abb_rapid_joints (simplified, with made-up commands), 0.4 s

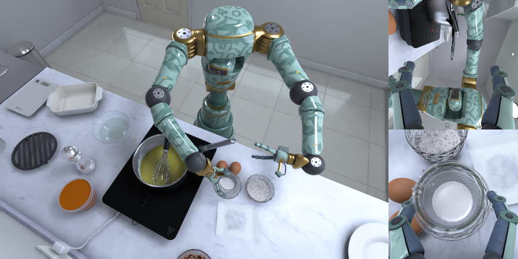R joints 87 29 -103 63 128 -42 34, 539 -56 63, 24 64 -74, 94 -35 0, 76, tips 0 -44 96, 0 43 97. L joints 85 19 -99 34 -3 97 -100, 473 39 182, -40 -91 -12, 2 -14 99, 83, tips 0 50 96, 0 -49 97. Torso joints 440. Camera 753 -183 800, -53 3 -85, 8 100 -1
T_ROB_R: MoveAbsJ [86.8,29.2,-103.0,63.0,128.3,-42.2,34.0], v10, fine, tool0;
T_ROB_R: g_MoveTo 76.3;
T_ROB_R: Set_thumb [0.0,-43.8,96.1];
T_ROB_R: Set_index [0.0,43.4,96.8];
T_ROB_L: MoveAbsJ [85.4,19.5,-99.2,34.5,-3.1,96.8,-99.6], v10, fine, tool0;
T_ROB_L: g_MoveTo 83.2;
T_ROB_L: Set_thumb [0.0,49.6,96.1];
T_ROB_L: Set_index [0.0,-49.4,96.6];
Set_torso [439.8];

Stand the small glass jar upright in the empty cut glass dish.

T_ROB_R: MoveAbsJ [94.1,34.2,-102.3,70.0,126.6,-46.8,40.1], v200, fine, tool0;
T_ROB_R: g_MoveTo 83.2;
T_ROB_R: Set_thumb [0.0,-49.3,96.1];
T_ROB_R: Set_index [0.0,49.5,96.9];
T_ROB_L: Set_thumb [0.0,49.5,96.2];
T_ROB_L: Set_index [0.0,-48.8,96.5];
